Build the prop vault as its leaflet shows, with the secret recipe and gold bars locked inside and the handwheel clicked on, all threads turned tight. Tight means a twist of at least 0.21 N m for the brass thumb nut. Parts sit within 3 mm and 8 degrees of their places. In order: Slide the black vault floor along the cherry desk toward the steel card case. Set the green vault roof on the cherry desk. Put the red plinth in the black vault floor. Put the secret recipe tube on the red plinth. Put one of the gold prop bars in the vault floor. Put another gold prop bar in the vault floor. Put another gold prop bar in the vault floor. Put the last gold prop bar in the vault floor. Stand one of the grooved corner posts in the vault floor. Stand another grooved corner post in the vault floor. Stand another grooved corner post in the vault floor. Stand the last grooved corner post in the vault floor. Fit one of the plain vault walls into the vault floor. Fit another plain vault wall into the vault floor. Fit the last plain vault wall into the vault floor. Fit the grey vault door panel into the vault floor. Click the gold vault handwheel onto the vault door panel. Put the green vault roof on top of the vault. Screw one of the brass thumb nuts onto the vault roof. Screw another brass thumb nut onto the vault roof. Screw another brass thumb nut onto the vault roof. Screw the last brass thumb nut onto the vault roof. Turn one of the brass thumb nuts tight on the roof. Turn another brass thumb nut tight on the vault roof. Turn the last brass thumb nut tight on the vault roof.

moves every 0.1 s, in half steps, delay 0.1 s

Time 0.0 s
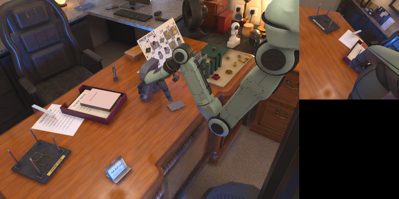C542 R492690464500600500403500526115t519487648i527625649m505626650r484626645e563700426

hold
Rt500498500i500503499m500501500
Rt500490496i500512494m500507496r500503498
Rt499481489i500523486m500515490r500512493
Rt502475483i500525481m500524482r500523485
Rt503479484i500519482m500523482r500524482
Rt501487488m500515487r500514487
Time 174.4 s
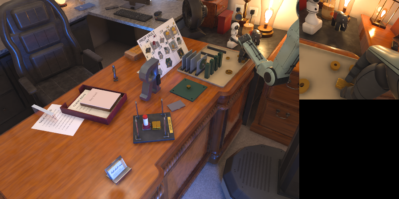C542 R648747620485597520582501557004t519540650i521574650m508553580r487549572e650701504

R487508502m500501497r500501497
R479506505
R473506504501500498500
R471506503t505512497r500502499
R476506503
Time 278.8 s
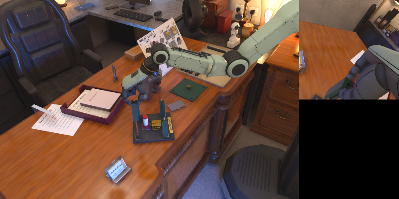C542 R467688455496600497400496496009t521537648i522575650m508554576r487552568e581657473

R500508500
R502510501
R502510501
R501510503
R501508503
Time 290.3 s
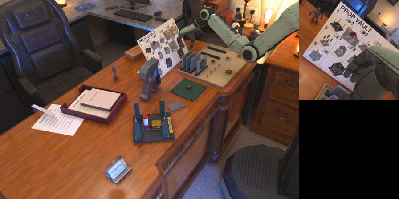C542 R545702602500600500420500560038t520526649i531583650m508583650r487548579e622674524

R511508542500506500500t500505500i500496500m500495500
R511510542502506501500t500505500i500496500m500496500
R509512541503506499500t500506500i500496500m500496500
R509518541501506498500t500506500i500496500m500496500
R510524540500506500500t500506500i500497500
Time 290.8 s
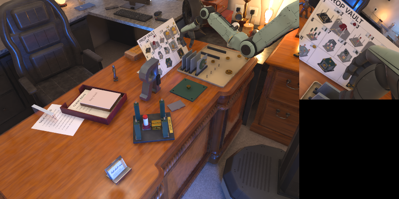C542 R548705614500600500423500564023t520534649i531576650m508577650r487548579e622671530

R508528527t500504499i500497499m500498499
R504528514t500510497i499494498m500495498r500500497
R501526503t499501500i500499500m500499500r500500501
R500524500i500501501r500500501
R501516498m500502501
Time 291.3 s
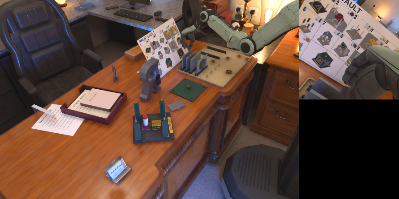C542 R550713619500600499424501565011t520541648i530572649m508572649r487548579e622669532

hold
R500500500
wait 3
R501500498
hold
hold
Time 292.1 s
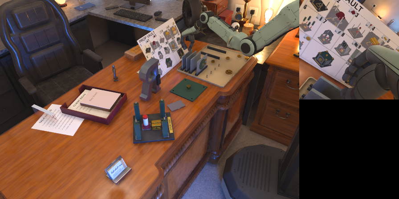C542 R550714619500600500424500565015t519539649i531573650m508574650r487548580e622670532

hold
R498516499
R496530498
R496538498502500501500
R498540499
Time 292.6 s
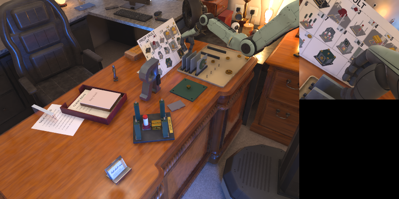C542 R549718619500600500424500565015t519539649i531573650m508574650r487548580e622670532

R500534500
R500522500
R500510500
hold
R500500500
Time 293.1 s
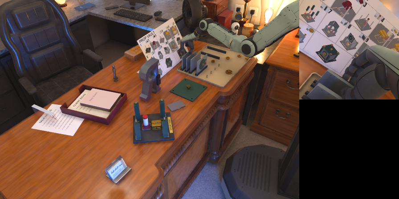C542 R549725619500600500424500565015t519539649i531573650m508574650r487548580e623670531

Rt500503500i500497500m500499500
Rt500506500i500494500m500495500
Rt500506500i500494500
Rt500506500i500494500m500495500
Rt500505500i500494500m500495500
Rt500500499i500499499m500495500
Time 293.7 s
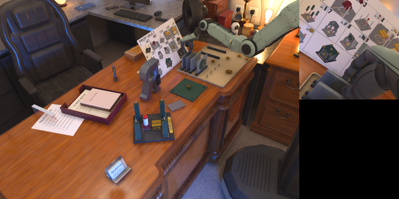C542 R549725619500600501424499565004t519545649i531567651m508568650r487548580e623670531

Rt500503499i500497499m500499500
Rt501508497i499495498m500499498r500500499
Rt502514496i499493498m500498498r500500496
Rt502516495i498492497m500495497
Rr500500496
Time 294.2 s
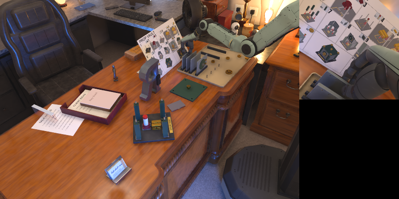C542 R549725619500600500424499565001t519545649i531566651m508567649r487548577e623671531

Ri498491497r500500497
Rr500500497
Rr500500497
Rr500501497
hold
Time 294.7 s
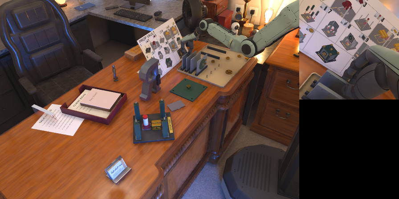C542 R549725619500600500424499566001t519546649i532566651m509567649r487548573e623671531

Rr500501497
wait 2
Rr500501498
hold
R502498501
hold
R500492500t502521492i497488495m499492496r500501501
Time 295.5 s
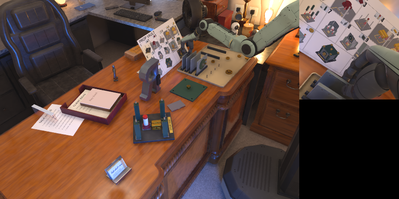C542 R550725619500600500424499565001t519546649i532566651m509567649r487551567e623671531

R500478500t503528489i496484494m499488495
R500458500t504529488m499488494r500501500
R500444500
R500428500i496484493
R500410500
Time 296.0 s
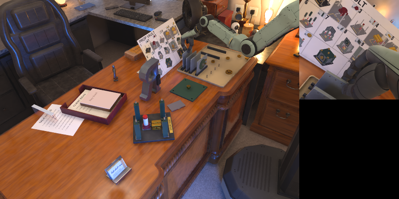C542 R550717619500600501424499565000t519546649i532565651m509566649r487552568e623670531

R500400500
R501400498
R496412491498498499500
R490432481500496500500
R481454463502494501500
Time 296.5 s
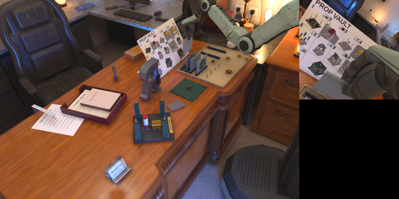C542 R549693618499600501424499565000t519546649i532564650m509566649r487552568e620667535

R473472445501492503500
R465486426502490505500
R459494412503488506500
R457500407503486506500
R456500406503486506500
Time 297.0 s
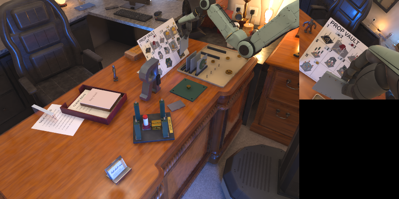C542 R542686605496600503420495560000t519546649i532564650m509566649r487552568e618671527

R456500406503486506500
R456500406503486506500
R456498406502486508500
R456498406502486508500
R456500406502486508500
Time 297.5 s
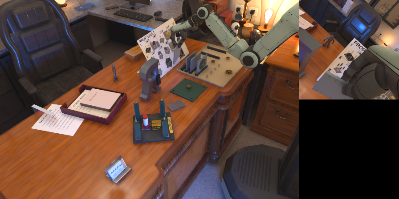C542 R528685576488599507413486547000t519546649i532564650m509566649r487552568e618677513

R456500406501486507500
R456500406501486507500
R456498406502486508500
R456498406502486508500t506529488i496486494
R455498407501486510500
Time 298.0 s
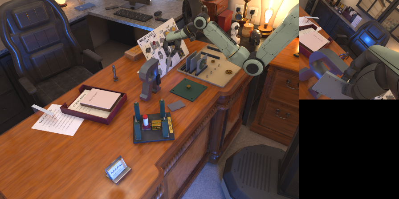C542 R515686550481598508409480535000t519546649i532564650m509566649r487552568e619680503

R456500408500486509500
R459500407501486507500
R457500407502486508500
R456500406501486510500
R455498407500486509500
